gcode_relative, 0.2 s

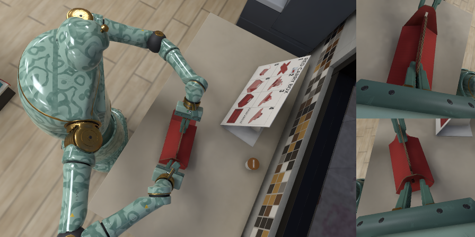R 414 -337 141, 38 56 -73, 88 -46 11, 20. L 474 -190 129, -25 -59 -77, -92 38 0, 3. Base. Camera 295 -476 1180, 15 30 -94, 98 -14 11

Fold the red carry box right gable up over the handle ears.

T1 G91 G1 X-0.6 Y1.3 Z0.6
T2 G91 G1 X0.0 Y0.0 Z0.0 A0.0 B0.0 C0.0 S0.0
